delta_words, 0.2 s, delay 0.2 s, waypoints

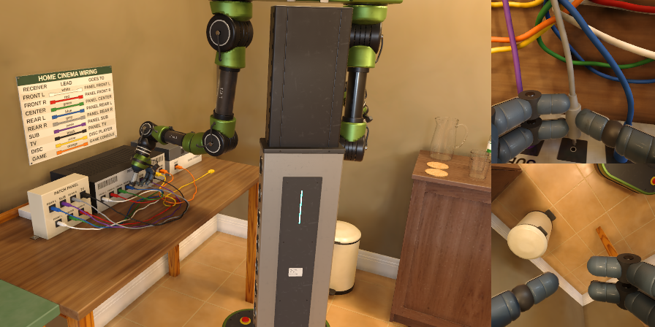R 482 485 1762, -10 99 11, -85 -2 -52, 23, tips 0 -20 129, 12 20 131, -12 19 130. L -413 677 1608, -3 98 18, -51 14 -85, 4, tips 0 10 127, 12 -11 130, -12 -10 130. Base. Camera 726, 1 33 94, 100 -3 0

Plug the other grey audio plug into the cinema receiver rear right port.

R cw 1 close 1t500500500i500500500m500500500 L left 4 down 2 away 2 tipnear 1 cw 2 close 4t500491496i500513491m500511492 B500500500
